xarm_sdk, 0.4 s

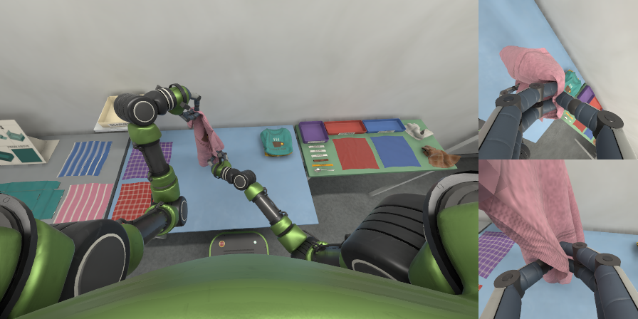R 518 91 1052, 87 27 -42, 29 -96 0, 0, tips 0 -4 141, 12 7 145, -12 8 145. L 562 137 1312, 46 -26 -85, 60 -61 51, 0, tips 0 5 141, 12 -7 145, -12 -7 144. Base. Camera 99 -4 1774, 48 -2 -88, -4 -100 0
right.set_servo_cartesian([518.5, 90.9, 1052.0, -179.4, -65.1, 16.3])
right.set_gripper_position(0)
right.move_thumb(0.0, -4.3, 141.2)
right.move_index(11.5, 7.3, 145.0)
right.move_middle(-11.5, 7.9, 144.7)
left.set_servo_cartesian([562.3, 136.6, 1311.5, 149.0, -7.2, 48.8])
left.set_gripper_position(0)
left.move_thumb(0.0, 5.1, 141.3)
left.move_index(11.5, -7.3, 144.7)
left.move_middle(-11.5, -7.1, 144.3)
base.move(0.0, 0.0, 0.0)

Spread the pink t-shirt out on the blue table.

right.set_servo_cartesian([517.7, 90.5, 1052.3, -179.1, -65.1, 16.1])
right.move_thumb(0.0, 7.8, 135.2)
right.move_index(11.5, -4.5, 139.7)
right.move_middle(-11.5, -4.1, 139.8)
left.set_servo_cartesian([561.3, 136.4, 1312.1, 149.1, -7.3, 48.8])
left.move_thumb(0.0, -6.9, 135.1)
left.move_index(11.5, 4.4, 139.5)
left.move_middle(-11.5, 3.7, 139.4)
base.move(-24.0, 52.3, -4.9)
